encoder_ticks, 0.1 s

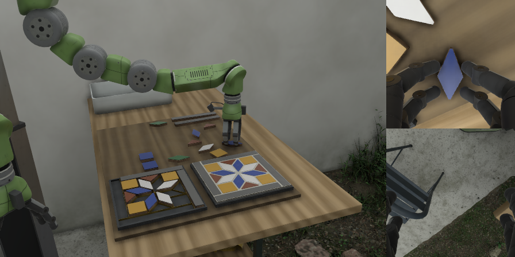R joints 11 -29 88 58 109 161 8, 446 -267 137, 0 0 -100, 0 100 0, 126, tips 18 -74 147, 18 74 147, -18 74 147, -18 -74 147. L joints 35 44 14 36 142 116 32, 563 532 38, 0 0 -100, -27 96 0, 25, tips 19 20 147, 18 -21 147, -18 -21 147, -18 20 146. Torso joints 748. Base. Camera 1056 -575 630, -47 78 -41, 87 49 -5
2173,1721,3050,2707,3287,3876,2138,126,18,-74,147,18,74,147,-18,74,147,-18,-74,147,2443,2551,2206,2457,3660,3362,2415,25,19,20,147,18,-21,147,-18,-21,147,-18,20,146,748,0,0,2048

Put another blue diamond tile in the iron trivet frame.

2173,1721,3050,2708,3287,3876,2137,126,18,-74,147,18,74,147,-18,74,147,-18,-74,147,2443,2552,2201,2457,3664,3354,2420,25,19,20,147,18,-21,147,-18,-21,147,-18,21,147,748,0,0,2048
